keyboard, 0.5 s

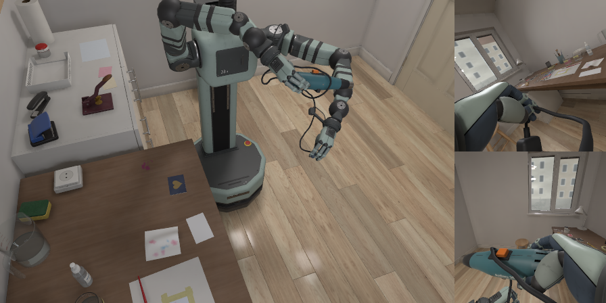R 232 586 810, 79 61 -5, 5 -14 -99, 37, tips 1 9 103, 19 59 105, 9 58 106, -9 58 102. L 304 872 766, -46 82 -35, 14 45 88, 0, tips 11 -47 99, 17 -36 103, 4 -31 99, -10 -38 103. Camera 1025, 0 74 67, 100 0 0

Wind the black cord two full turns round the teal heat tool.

R> a15 r17 w36 i3 q5 l9 x15 thumb 1 0 0 L> d23 f17 s27 i7 q6 j5
